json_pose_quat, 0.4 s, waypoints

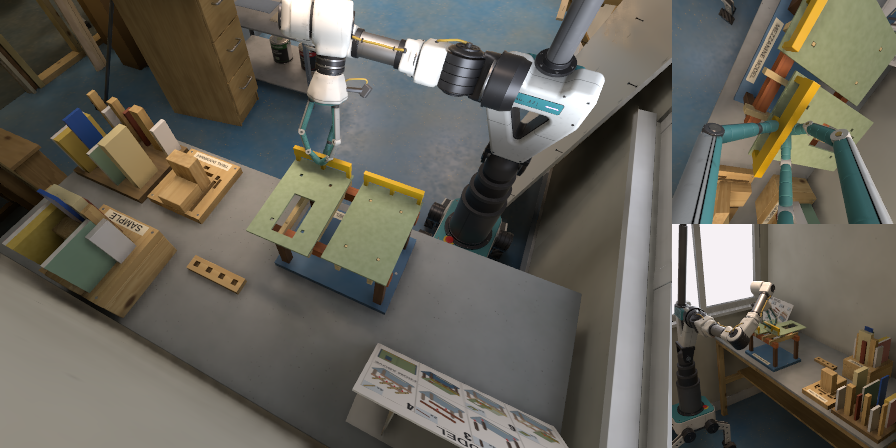R 459 -392 288, 36 4 -93, 93 7 36, 5, tips 0 -14 197, 3 5 199, -3 5 199. Base. Camera 918 -46 927, -43 -30 -85, -51 86 -5
{"arm": {"position": [0.459, -0.392, 0.288], "rotation": [0.121, 0.667, 0.722, 0.140], "gripper": 0.005, "thumb": [0.000, -0.014, 0.197], "index": [0.003, 0.005, 0.199], "middle": [-0.003, 0.005, 0.199]}, "base": [0.000, 0.000, 0.000]}

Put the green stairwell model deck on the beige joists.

{"arm": {"position": [0.433, -0.384, 0.264], "rotation": [0.125, 0.669, 0.720, 0.136], "gripper": 0.064, "thumb": [0.000, 0.022, 0.181], "index": [-0.040, -0.023, 0.168], "middle": [0.040, -0.023, 0.168]}}
